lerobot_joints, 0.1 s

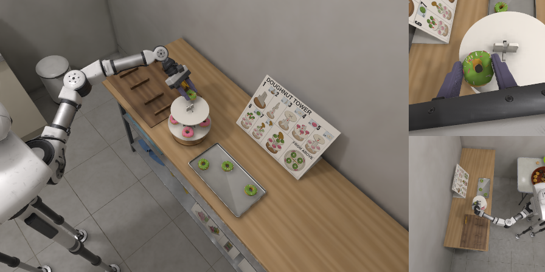R joints -35 104 90 65 37 68 60, 887 -146 220, 7 -74 -67, -100 -9 -1, 46. Torso joints 609. Base. Camera 200 -716 1247, 45 31 -84, 63 -77 6
{"j1.pos": -35.0, "j2.pos": 104.2, "j3.pos": 90.4, "j4.pos": 65.2, "j5.pos": 37.0, "j6.pos": 68.1, "j7.pos": 60.1, "grip.pos": 42, "t1.pos": 609.4, "forward.pos": 0.0, "left.pos": 0.0, "turn_left.pos": 0.0}

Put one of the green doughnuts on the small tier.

{"j1.pos": -35.2, "j2.pos": 104.0, "j3.pos": 90.6, "j4.pos": 65.9, "j5.pos": 37.2, "j6.pos": 67.5, "j7.pos": 60.0, "grip.pos": 42, "t1.pos": 609.4, "forward.pos": 0.1, "left.pos": 0.0, "turn_left.pos": 0.0}
